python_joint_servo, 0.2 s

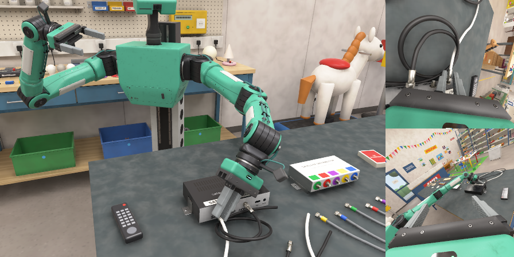R joints 74 26 -32 101 -73 66 1, 564 -12 377, 4 98 -19, 95 -10 -31, 110. L joints 80 42 -67 40 101 -61 30, 863 483 39, 57 -36 -74, 45 -62 64, 15. Torso joints 508. Camera 1405 549 492, -89 -23 -40, -25 97 1
right.servo_j([1.291, 0.455, -0.566, 1.762, -1.267, 1.150, 0.025])
right.gripper.move(0.110)
left.servo_j([1.400, 0.741, -1.175, 0.692, 1.756, -1.073, 0.520])
left.gripper.move(0.015)
torso.move(0.508)

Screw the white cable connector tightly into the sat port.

right.servo_j([1.290, 0.458, -0.564, 1.762, -1.264, 1.151, 0.024])
left.servo_j([1.446, 0.719, -1.247, 0.696, 1.659, -1.105, 0.582])
left.gripper.move(0.016)
